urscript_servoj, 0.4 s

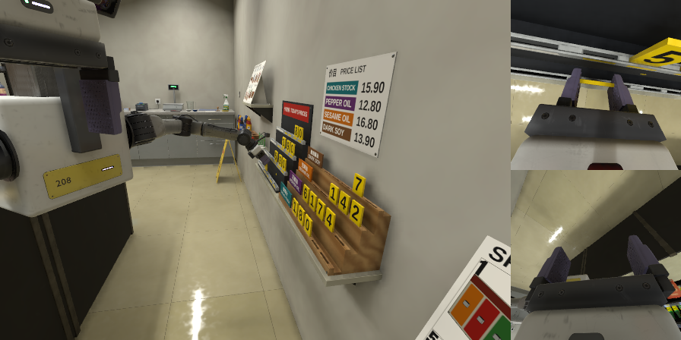R joints 141 41 -123 85 -55 97 -144, 518 -294 421, 0 0 -100, 0 -100 0, 94. L joints 104 111 -113 90 72 -40 19, 331 793 91, 57 35 -75, 53 -85 0, 45. Torso joints 254. Base. Camera 757 -416 454, -35 88 -31, 93 38 2
servoj([2.4538, 0.7172, -2.1423, 1.4897, -0.9536, 1.7012, -2.5187]) # right
rq_move(0) # right
servoj([1.8218, 1.9303, -1.9682, 1.5640, 1.2653, -0.7028, 0.3316]) # left
rq_move(132) # left
set_torso([0.254])
set_base([0.000, 0.000, 0.0000])

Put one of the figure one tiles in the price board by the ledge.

servoj([1.8105, 1.9170, -2.0159, 1.5478, 1.2580, -0.6489, 0.3518]) # left
rq_move(159) # left
set_base([0.000, 0.000, 0.0003])
